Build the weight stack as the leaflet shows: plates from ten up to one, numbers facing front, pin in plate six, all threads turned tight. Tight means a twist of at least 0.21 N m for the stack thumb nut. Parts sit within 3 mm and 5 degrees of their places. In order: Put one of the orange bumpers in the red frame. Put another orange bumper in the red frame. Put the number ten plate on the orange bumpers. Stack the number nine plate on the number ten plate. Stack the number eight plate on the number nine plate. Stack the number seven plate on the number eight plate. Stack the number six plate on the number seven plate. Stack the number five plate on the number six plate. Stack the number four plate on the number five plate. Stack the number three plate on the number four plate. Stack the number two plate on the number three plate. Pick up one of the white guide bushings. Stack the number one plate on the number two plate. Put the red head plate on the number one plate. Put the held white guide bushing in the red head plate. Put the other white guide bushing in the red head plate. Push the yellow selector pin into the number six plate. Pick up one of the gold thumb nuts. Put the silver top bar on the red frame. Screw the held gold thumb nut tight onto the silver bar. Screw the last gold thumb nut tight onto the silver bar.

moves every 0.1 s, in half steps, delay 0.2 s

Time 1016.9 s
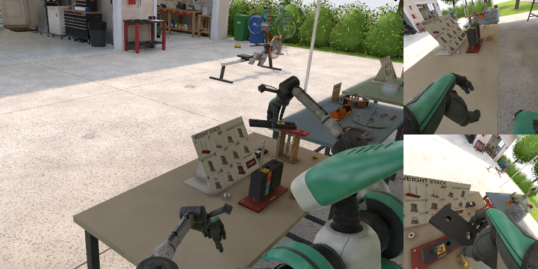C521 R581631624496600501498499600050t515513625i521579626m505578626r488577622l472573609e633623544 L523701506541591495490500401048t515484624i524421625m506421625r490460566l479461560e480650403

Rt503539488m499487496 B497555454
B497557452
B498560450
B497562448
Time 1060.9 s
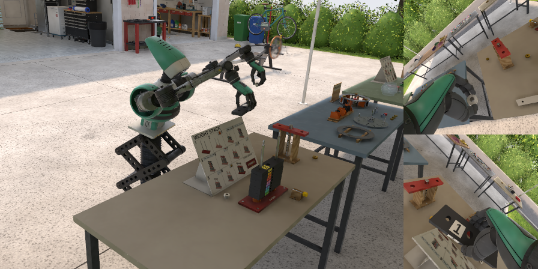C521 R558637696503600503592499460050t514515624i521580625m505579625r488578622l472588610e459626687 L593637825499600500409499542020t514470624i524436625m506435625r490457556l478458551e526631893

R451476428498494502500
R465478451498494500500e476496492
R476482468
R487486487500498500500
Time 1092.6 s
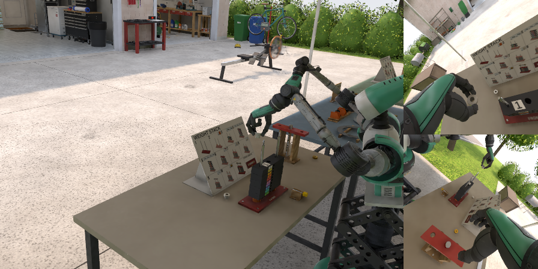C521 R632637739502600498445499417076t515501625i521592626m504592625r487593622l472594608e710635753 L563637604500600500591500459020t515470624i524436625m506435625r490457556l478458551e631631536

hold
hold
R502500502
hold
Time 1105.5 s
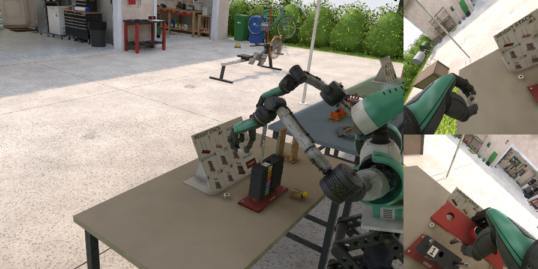C521 R576627633498600498417499556044t515516624i521577625m504573625r487575622l472576609e659609672 L541637561500600500591500458020t515470624i524436626m506435625r490457556l478458551e609631492

hold
Rt501531492l500497500
hold
hold
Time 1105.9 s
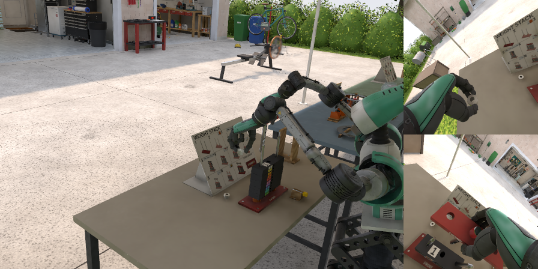C521 R576632633498600498418499557044t515516624i521578625m504573625r488575621l472576609e659611675 L541637561501600500591500458020t515470624i524436626m506435625r490457556l478458551e609631493

hold
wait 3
R515498493498498500500t500530492l501497500
R525508486496498498500
R536518478494498498500
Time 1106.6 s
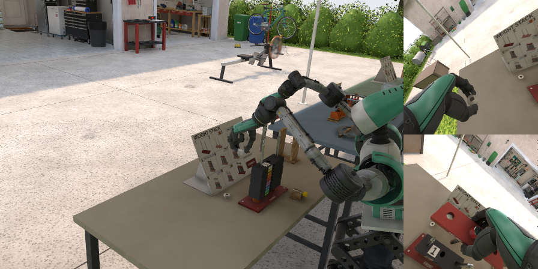C521 R576632633498600498418499557044t516516624i521578625m504573625r488575621l472576609e659611674 L541637561501600500591500458020t515470624i524436626m506435625r490457556l478458551e609631493

R538520479494498498500
R531522482494498498500e509508519
R521520489496498498500e507506515
R510516495e503504508
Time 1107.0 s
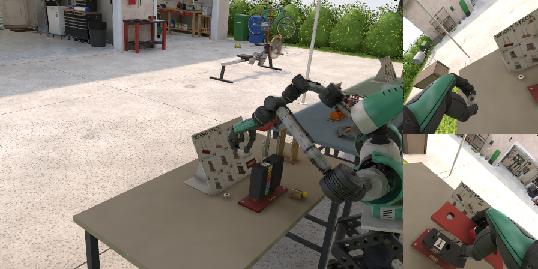C521 R582638629499600494417503555044t515516624i521578625m504573625r488575621l472575609e660613679 L541637561501600500591500458020t515470624i524436626m506435625r490457556l478458551e609631492

R504510498e502506506
Re502502502
R504492498
R504488498
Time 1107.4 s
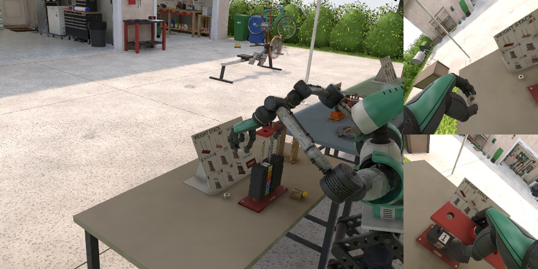C521 R584642628500600493416504554044t515516624i521578625m504573625r488575621l472575609e661614680 L541637561500600500591500458020t515470624i524436626m506435625r490457556l478458551e609631492

hold
R504492500
R502504500
R502518500
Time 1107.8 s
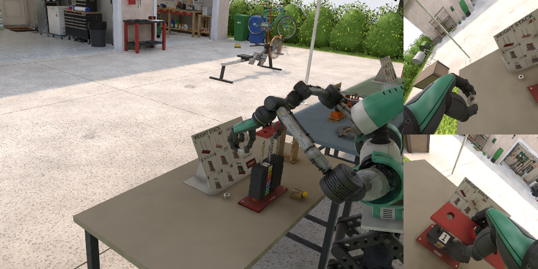C521 R584643628500600493416504554044t515516624i521578625m504573625r488575621l472575609e661614680 L541637561500600500591500458020t515470624i524436626m506435625r490457556l478458551e609631493

R504532498e501510510
R504538498e501510510
R504544500e499516512
R502546500e497520512
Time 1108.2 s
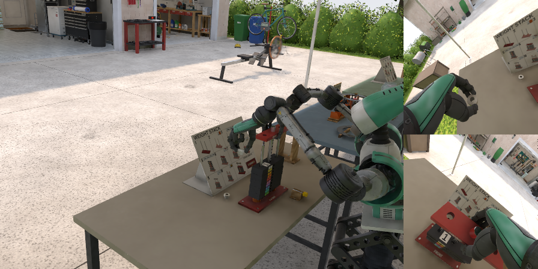C521 R584649628500600493416504554044t515516624i521578625m504572625r488575621l472575609e660617682 L541637561500600500591500458020t515470624i524436626m506435625r490457556l478458551e609631492

R502558500e497520512
R502572500e495526514
R504572500t499529493i500486498m500495499l502497500e493528512
R504564500e493526510
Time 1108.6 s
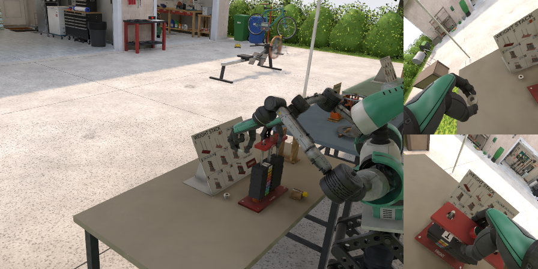C521 R584659628500600493416504554044t515516624i521577625m504572625r488575621l472576609e660620684 L541637561501600500591500458020t515470624i524436626m506435625r490457556l478458551e609631493

R502544500e494518504
R502524498e498510504
R504506498t499528493l500498500e498504500
Re502496500
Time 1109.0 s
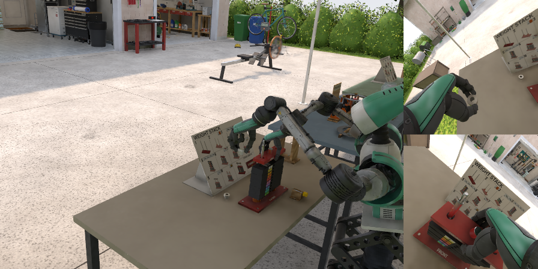C521 R584674628500600493416504554044t515516624i521577625m504572625r488575621l473576609e658626686 L541637561500600500591500458020t515470624i524436626m506435625r490457556l478458551e609631492

hold
Rt500528493
R502500500t500522496i500489499m500497499r500497500
R502502500t500507499i500496500m500499500r500499500l500499500
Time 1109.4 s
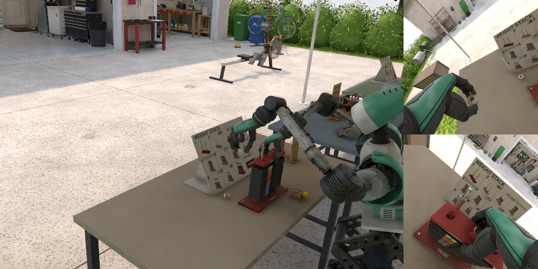C521 R584676628500600493416504554043t515516624i521577625m504572625r488575621l472576609e658626686 L541637561500600500591500458020t515470624i524436626m506435625r490457556l478458551e609631492

R502504498t500499500i500501500m500501501r500501500l500501500
R502506500498500500500t500499500i500502500m500502501r500502500l500502500
R502508500t500499500i500502500m500503501r500503500l500503500
R502510500i500502500m500504501r500503500l500503500
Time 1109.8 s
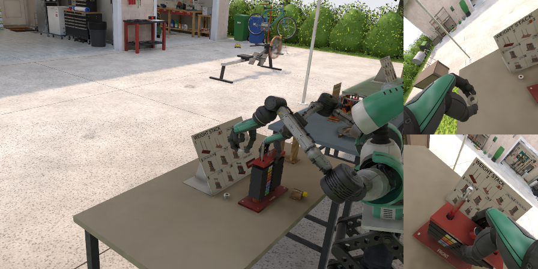C521 R584676628499600493416503555047t515513625i521578626m504571624r488575622l472576609e658627686 L541637560500600500591500458020t515470624i524436626m506435625r490457556l478458551e609631492

Rt499497500i500505500m500510502r500505500l500506500
R502510500t499492499i500511500m500517502r500510500l500511500
Rt499488499i500512500m500525502r500512500l500512499
Rt500493500i500508500m501525502
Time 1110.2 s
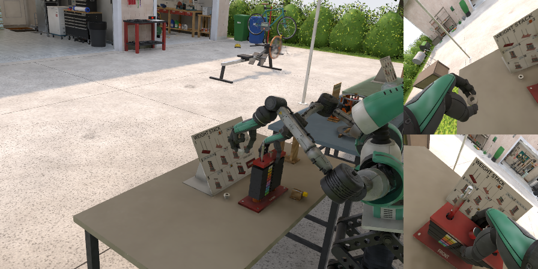C521 R584677628499600492416504554050t515511625i521581626m504572623r488579622l472580609e658627687 L541637560500600500591500458020t515470624i524436626m506435625r490457556l478458551e609631492

Ri500501499m501527501
Rt501501500i500498500m500507500
R500500500t500498500i500503500r500505500l500504498
R500498500t500497500i500504500m499495501
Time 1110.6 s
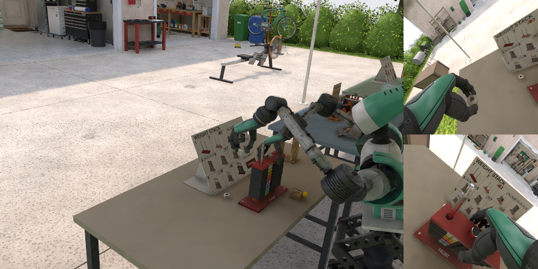C521 R584678628500600492416504554078t515502624i521591625m505599624r488590622l472592608e658627687 L541637561500600500591500458020t515470624i524436626m506435625r490457556l478458551e609631492

R496498502
R494500506r500501500
R494500506l499503499
hold
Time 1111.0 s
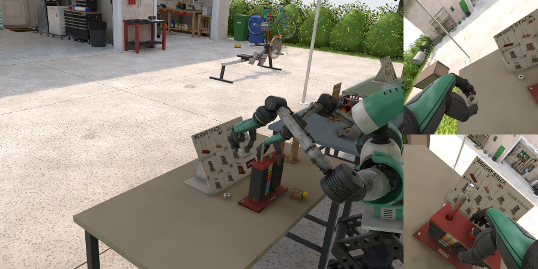C521 R583678628500600492416504554080t515499624i521594625m504595625r487595622l473593608e658628687 L542637560500600500591500458020t515470624i524436626m506435625r490457556l478458551e609631492

R500498502
hold
hold
hold
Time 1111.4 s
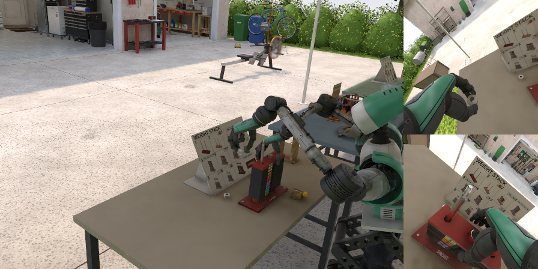C521 R583678629500600492416504554081t515499624i521594625m504595625r487595622l472595607e658628687 L541637561500600500591500458020t515470624i524436626m506435625r490457556l478458551e609631492

hold
hold
R498500500
R498500502
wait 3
R502484500
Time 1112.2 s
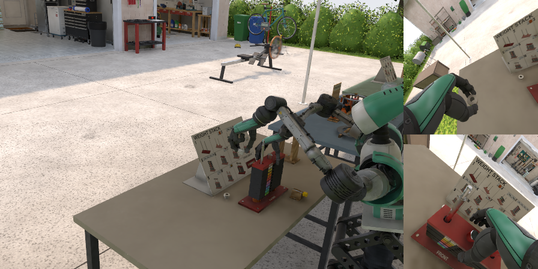C521 R582678630500600492416504554081t515499624i521594625m504595625r487595622l472595607e658628687 L541637561500600500591500458020t515470624i524436626m506435625r490457556l478458551e609631492

R500464500e506478494
R500432500
R502408500
R503388510502498500500
R506380523502496500500 L502498502
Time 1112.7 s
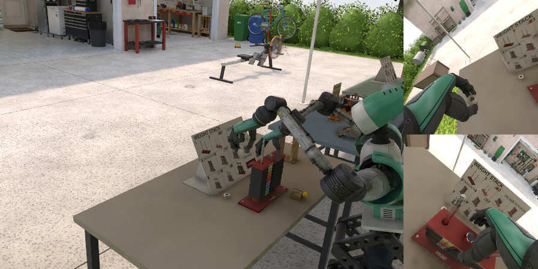C521 R582669630500600492416504554081t515499624i521594625m504595625r487595622l472595607e659623686 L541637561500600500591500458020t515470624i524436626m506435625r490457556l478458551e609631493

R513384547502494500500e534462506 L509500515502502500500
R517396567502490500500 L518500533504502498500
R522416592504486500500 L532500558506506496500
R526438608504484500500 L542498583510508495500
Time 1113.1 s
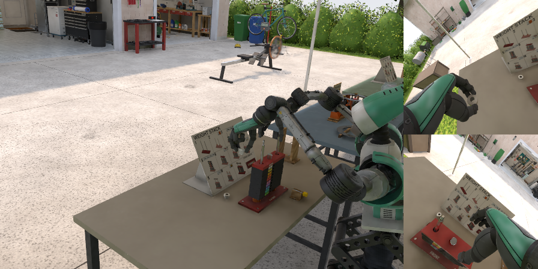C521 R583648634500600493415503552081t515499624i521594625m504595625r487595622l472595607e663617686 L542637561500600501591500458020t515470624i524436626m506435625r490457556l478458551e609631493

R527462622504482500500 L553500602513508493500
R529476626504482500500e566524553 L558500612515510493500e481480535
R529486626506482500500e567526549 L560500617515510493500e483476539
R529486622506482502500e561528540 L560500617515510491500e481476545
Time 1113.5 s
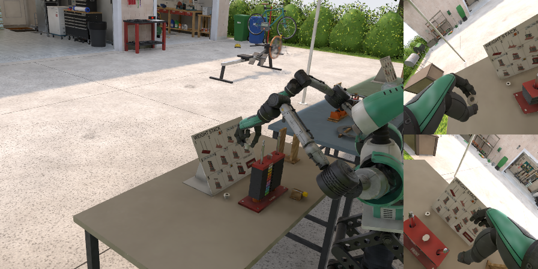C521 R589634658500600496409502541081t515499624i521594625m504595625r487595622l472595607e678620697 L551637580505600508588500453020t515470624i524436626m506435625r490457556l478458551e605628499

R528490612506482500500e552528534 L562500617515510491500e478480553
R525490600504484500500e542524525 L560502617515510491500e480482553
R517492575504488500500e531516516 L560500615515510491500e480482559
R512496551 L560502615515510491500e481484563
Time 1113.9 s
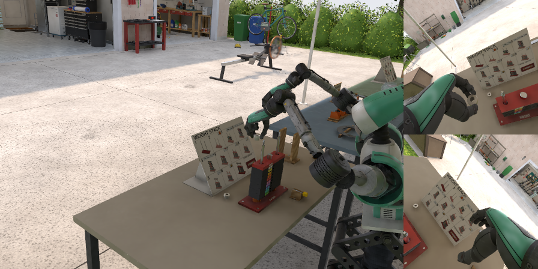C521 R595632682500600499404500530081t515499624i521594625m504595625r487595622l472595607e689625704 L564637604511598517585500447020t515470624i524436626m506435625r490457556l478458551e601623509

R506498525502496500500 L560500615515510491500e483484569
L558502614515510491500e485488569
L555500606515510491500e489488569
L549500594513508491500
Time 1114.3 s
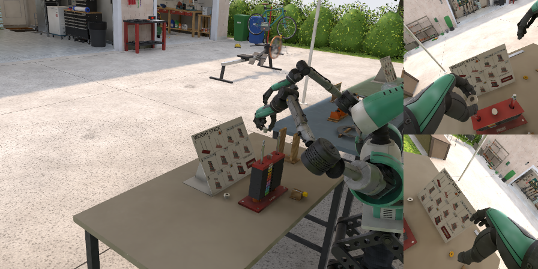C521 R597631692500600501403499525081t515499624i521594625m504595625r487595622l472595607e691627706 L575638625518595524581500442020t515470624i524436626m506435625r490457556l478458551e598621519

L537500571509506493500
L525500548506504496500
R500498498 L510500523504502498500
hold
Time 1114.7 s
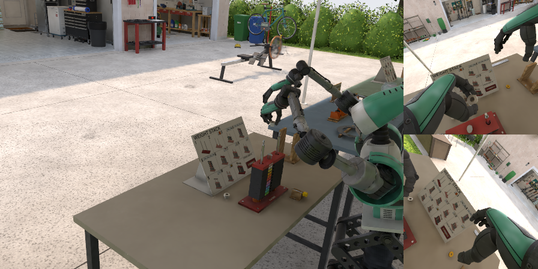C521 R597631692499600501403499525081t515499624i521594625m504595625r487595622l472595607e691627706 L585638645525592530578499437020t515470624i524436626m506435625r490457556l478458551e596619533

hold
hold
hold
hold
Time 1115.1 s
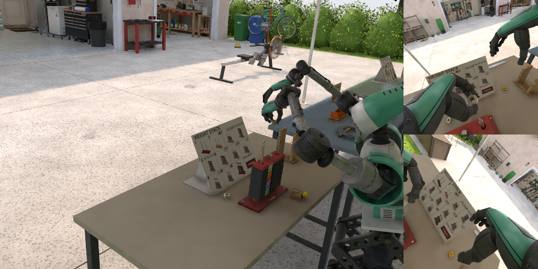C521 R597631691499600501403499525081t515499624i521594625m504595625r487595622l472595607e691627706 L587638648526591532577500436020t515470624i524436626m506435625r490457556l478458551e596619535

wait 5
L500500500
L498500500
hold
L500500500
hold
L502500498
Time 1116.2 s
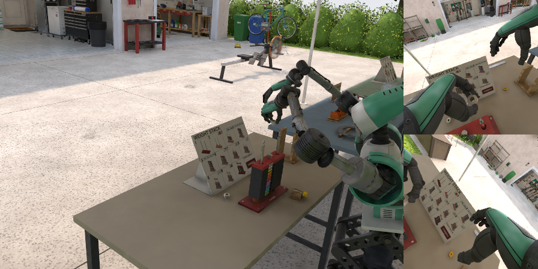C521 R597631691499600501403499525081t515499624i521594625m504595625r487595622l472595607e691627706 L586638648526591532577500436020t515470624i524436626m506435625r490457556l478458551e596619535

L508504495
L517510487
L525518480
L532522476
L530522478e504498474
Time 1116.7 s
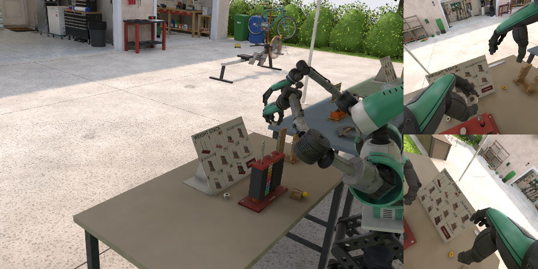C521 R597631692499600501403499525081t515499624i521594625m504595625r487595622l472595607e691627706 L588639646526591532577500436020t515470624i524436626m506435625r490457556l478458551e596619534

L521516483
L513508491
hold
hold
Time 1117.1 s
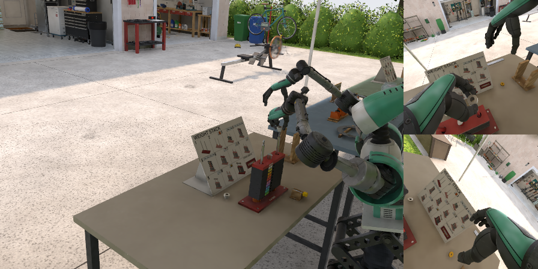C521 R597631691499600501403499525081t515499624i521594625m504595625r487595622l472595607e691626706 L594643642526591532577500436020t515470624i524436626m506435625r490457556l478458551e596620528

hold
hold
L500502500
L500506500
L500510500
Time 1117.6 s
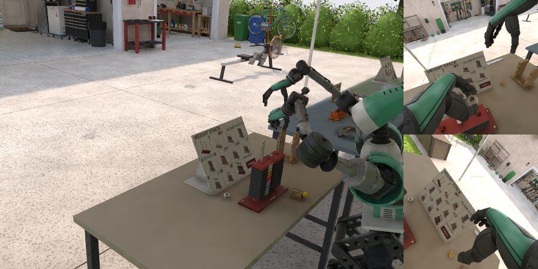C521 R597631692499600501403499525081t515499624i521594625m504595625r487595622l472595607e691626706 L594644642526591532577500436020t515470624i524436626m506435625r490457556l478458551e596620528

L500510500
L500510500
L500510498
L500510498
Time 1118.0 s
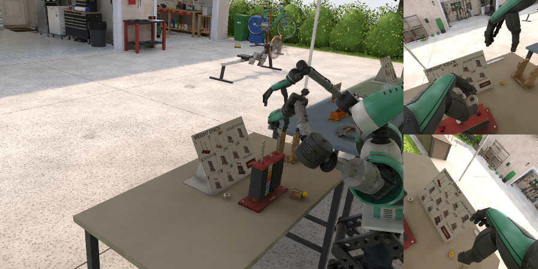C521 R597631691499600501403499525081t515499624i521594625m504595625r487595622l472595607e691626706 L594646642526591532577500436020t515470624i524436626m506435625r490457556l478458551e596621528

L500510500
L500510500
L502510500
L500510500
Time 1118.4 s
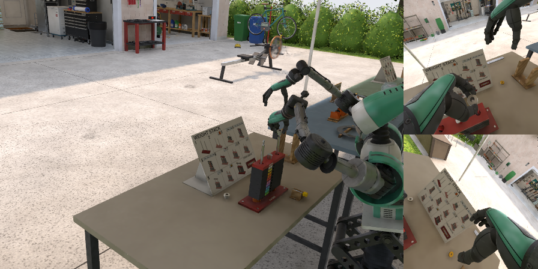C521 R597631691499600501403499525081t515499624i521594625m504595625r487595622l472595607e691626706 L594647642526591532577500436020t515470624i524436626m506435625r490457556l478458551e596621527

L500510500
L500512498
L502510498
L502506500
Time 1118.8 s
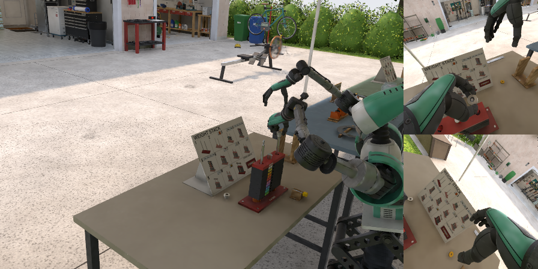C521 R597631691499600501403499525081t515499624i521594625m504595625r487595622l472595607e691626706 L594650642526591531577500436020t515470624i524436626m506435625r490457556l478458551e595622527

hold
hold
hold
L500510500
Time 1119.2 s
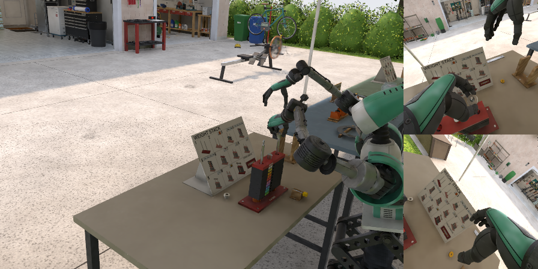C521 R597631691499600501403499525081t515499624i521594625m504595625r487595622l472595607e691626706 L594651642526591532577500436020t514470624i524436626m506435625r490457556l478458551e595623527

L500524500
L500544500
L500558500e494516496
L502568500e494518498
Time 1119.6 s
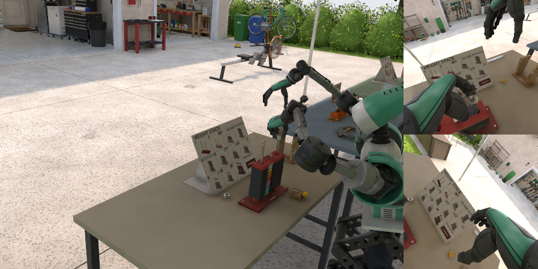C521 R597631691499600501403499525081t515499624i521594625m504595625r487595622l472595607e691626706 L594654642526591531577500436020t514470624i524436626m506435625r490457556l478458551e594624527

L500566500e494518500
L500554498
L500534498500500498500
L502518500
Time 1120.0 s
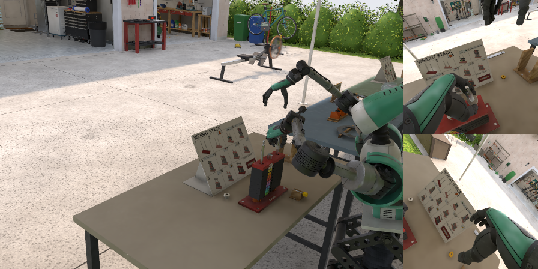C521 R597631691500600501403499525081t515499624i521594625m504595625r487595622l472595607e691627706 L594666642526591531577500436020t514471624i524436626m506435625r490457556l478458551e593627526

hold
Lt501491498i498505498
hold
hold
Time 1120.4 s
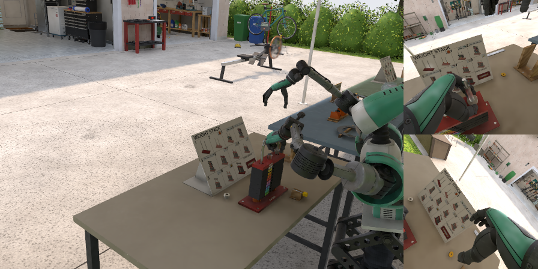C521 R597631691499600501403499525081t515499624i521594625m504595625r487595622l472595607e691626706 L594671642527591531577499436020t514471624i524437626m506435625r490457556l478458551e593629526

L500502498
L500506500
L500510500
L500510500
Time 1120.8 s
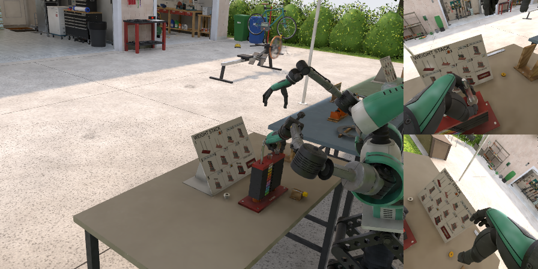C521 R597631691499600501403499525081t515499624i521594625m504595625r487595622l472595607e691626706 L594671642527591531577499436020t514471624i523437625m506435625r490457556l478458551e593629526

L500498500
L500498500
hold
hold
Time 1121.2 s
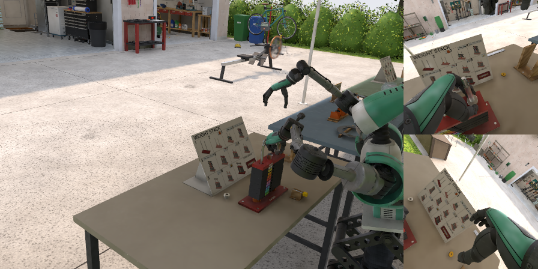C521 R597631691499600501403499525081t515499624i521594625m504595625r487595622l472595607e691626706 L594672642527591531577499436020t515471624i523437625m506435625r490457556l478458551e593630526

hold
hold
Lt501492498i500503499m500503499
L500500498t500497500i500501500m500501500
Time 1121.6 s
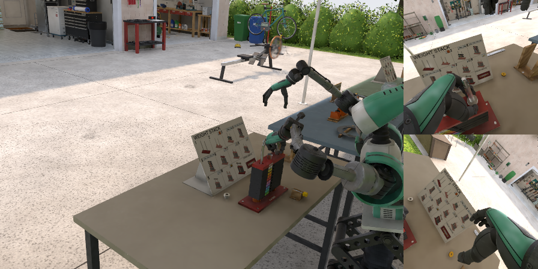C521 R597631691499600501403499525081t515499624i521594625m504595625r487595622l472595607e691626706 L594672642527591531577499436020t515471624i523437625m506435625r490457556l478458551e593630526

Lt500501500i500499500m500499500
Lt500501500m500499500
Lt500502500i500498500m500498500
Lt500502500i500498500m500498500
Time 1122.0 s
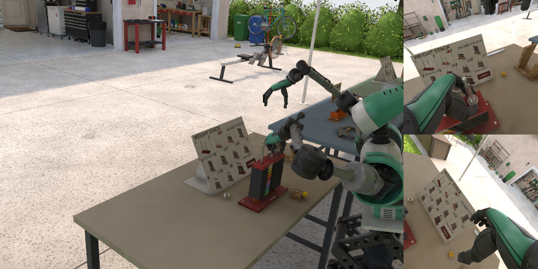C521 R597631691499600501403499525081t515499624i521594625m504595625r487595622l472595607e691626706 L594672642527591531577499436022t515472624i523435625m506434625r490457556l478458551e593630526

Lt500505500i500494500m500495500r500501501l500500501
Lt500510500i500489500m500490500r500502504l501502503
Lt500515500i500484500m500485500r500501503l501503504
Lt500516500i500484500m500484500r500502506l500501503
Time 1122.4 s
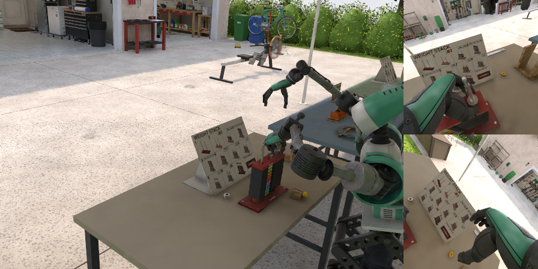C521 R597631691499600501403499525081t515499624i521594625m504595625r487595622l472595607e691626706 L594672642527591531577499436030t514476624i523431625m506430625r490457556l478458551e593630526

Lr500500504l500501502
Li501494500r500501503l500500502
Lr500500502
Lr500500502l500500502
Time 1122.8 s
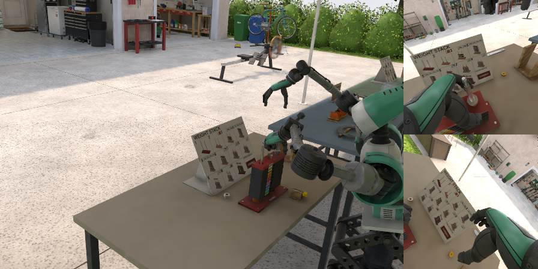C521 R597631691499600501403499525081t515499624i521594625m504595625r487595622l472595607e691626706 L594672642527591531577499436063t514492624i523414625m506414625r490459562l478460555e593630526

L502500500r500500502
L502508502r500500502l500500502
L504520504500500502500
L506528506r500500501l501500502
L506528506
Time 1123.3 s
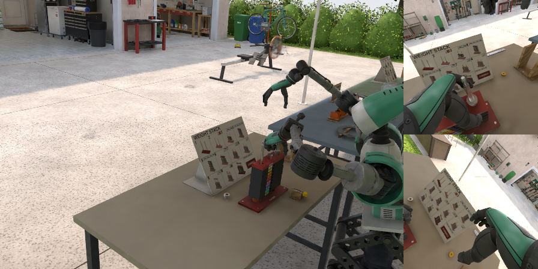C521 R597631691499600501403499525081t515499624i521594625m504595625r487595622l472595607e691626706 L594673642527591531577499436066t514494624i524413625m506413625r490459565l478461558e593630526

L502518504
hold
hold
hold
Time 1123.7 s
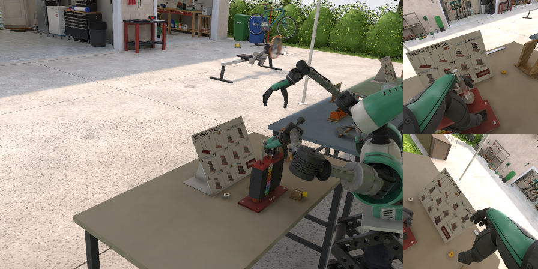C521 R597631691499600501403499525081t515499624i521594625m504595625r487595622l472595607e691626706 L595678643526591531577500436066t514494624i524413625m506413625r490459566l479461559e592632527

Lt501495500i500505500m500505500
Lt501489500i500511500m500511500
Lt500488500i500512500m500512500
Lt500496500i500501500m500501500
Lt500491499i499501499m500501499r500500498l500500498
Lt501482497i499505499m500505498r500500497
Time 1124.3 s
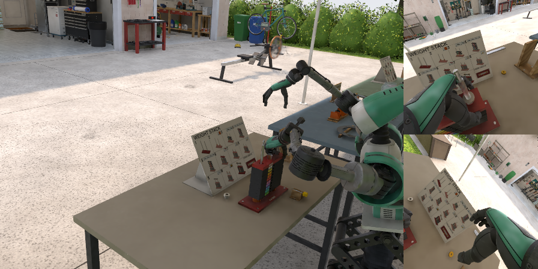C521 R597631691499600501403499525081t515499624i521594625m504595625r487595622l472595607e691626706 L595678643526591531577500436053t515488625i524420626m506420625r490459566l479461559e592632527

Lt501481497i499508499m500508498l501500497
Lt501479497i499512499m500511498r500500497
Lm500512498r500500497l501499498
Ll500500498
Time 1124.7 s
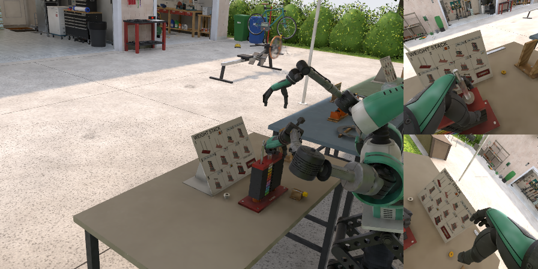C521 R597631691499600501403499525081t515499624i521594625m504595625r487595622l472595607e691626706 L595678643526591531577500436051t515486624i524419625m506419625r490460563l479461557e592632527

Lm500510498r500500497l500500498
L502498500498502500500
L500498502r500500497l500500498
hold
